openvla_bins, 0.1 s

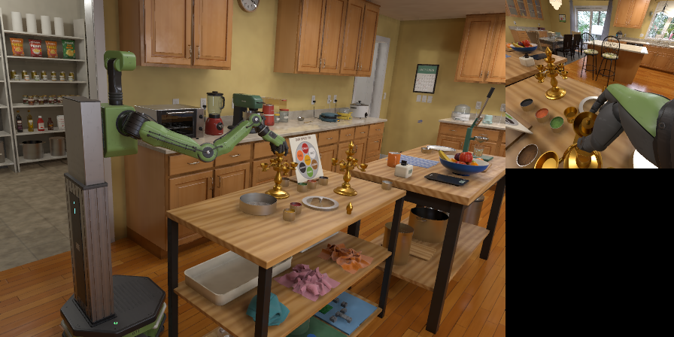R 143 -80 1896, 21 76 61, 85 17 -50, 31, tips 15 14 125, 15 75 125, 6 45 63, -10 43 56. Base. Camera 640, 5 -96 -26

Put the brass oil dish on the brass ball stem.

128 128 128 128 128 128 42 128 128 128 128 128 128 128 128 128 128 128 128 128 128 128
